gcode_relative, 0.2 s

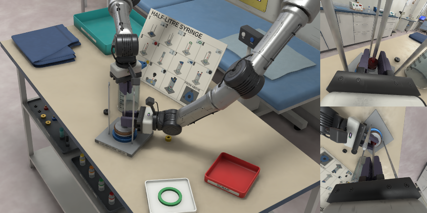R 570 -65 227, -1 0 -100, 99 -15 -1, 7. L 568 -66 95, 68 -73 -5, -73 -68 0, 24. Base. Camera 1433 1038 1191, -55 -59 -59, -76 65 6

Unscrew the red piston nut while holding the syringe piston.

T1 G91 G1 X-0.3 Y0.3 Z-0.9 A0.0 B0.0 C0.0 S0.0
T2 G91 G1 X0.3 Y-1.0 Z0.1 A-0.1 B0.1 C6.6 S12.8
